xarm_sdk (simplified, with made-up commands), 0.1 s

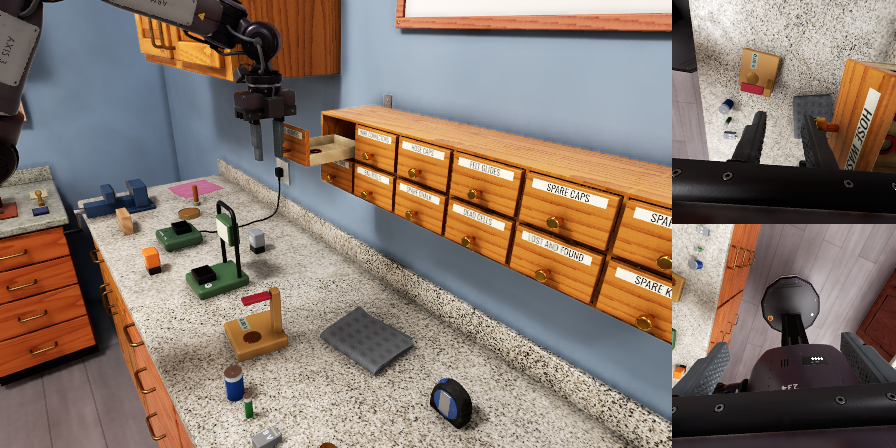R 308 35 632, 0 0 -100, 0 -100 0, 110. L 336 623 414, 0 0 -100, 44 90 0, 34. Camera 866 -73 650, -43 80 -41, 88 48 0
right.set_servo_cartesian([307.9, 35.3, 631.7, 179.8, 0.2, 0.0])
right.set_gripper_position(850)
left.set_servo_cartesian([335.5, 623.4, 413.5, -179.9, 0.2, 154.2])
left.set_gripper_position(262)

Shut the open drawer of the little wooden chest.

right.set_servo_cartesian([306.3, 33.7, 632.2, 180.0, 0.1, 0.0])
left.set_servo_cartesian([346.6, 647.0, 414.2, -180.1, 0.3, 154.2])
left.set_gripper_position(263)
